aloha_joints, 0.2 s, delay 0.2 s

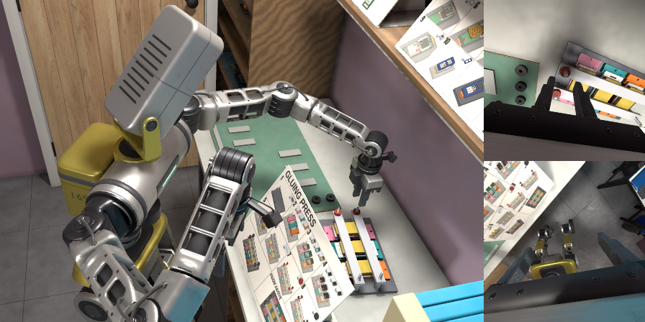R joints 108 41 -64 116 -58 116 -94, 307 -150 419, 0 0 -100, 0 -100 0, 110. L joints 82 48 -94 58 -89 79 43, 543 400 118, 0 0 -100, 54 -84 0, 32. Torso joints 459. Base. Camera 492 -769 1211, -20 72 -66, 95 31 5
[1.433, 0.841, -1.639, 1.020, -1.560, 1.377, 0.749, 0.29, 1.880, 0.714, -1.116, 2.032, -1.019, 2.018, -1.639, 1.00, 0.459, 0.000, 0.000, 0.000]

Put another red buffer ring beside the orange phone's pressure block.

[1.598, 1.133, -1.655, 1.496, -1.553, 1.514, 0.931, 0.29, 1.880, 0.713, -1.116, 2.032, -1.020, 2.018, -1.638, 1.00, 0.460, 0.000, 0.000, 0.000]
